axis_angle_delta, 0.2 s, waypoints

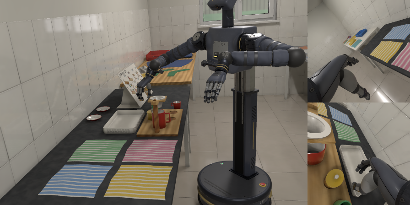R 528 -276 155, 0 0 -100, 100 -2 0, 35, tips 15 22 124, 23 71 125, 6 72 125, -10 40 66, -22 39 59. L 551 358 283, 24 10 -97, -88 -39 -26, 96, tips 15 12 123, 21 -104 125, 4 -106 126, -13 -106 122, -28 -104 102. Base. Camera 1462 1301 706, -51 -80 -31, -83 56 -8

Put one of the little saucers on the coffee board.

right position: 0.3 -5.0 1.0; rotation: -0.02 0.02 -1.00 13.1; gripper: 3.5; thumb: 0.0 0.0 0.0; index: 0.0 -0.1 0.1; middle: 0.0 -0.1 0.0; ring: 0.0 0.0 0.0; little: 0.0 0.0 0.0
left position: 0.0 0.0 0.0; rotation: -0.16 -0.11 -0.98 0.5; gripper: 9.5; thumb: 0.0 0.0 0.0; index: 0.0 -0.2 0.0; middle: 0.0 0.0 0.0; ring: 0.0 0.1 0.0; little: 0.0 -0.1 -0.1
base: 0.0 0.0 0.0
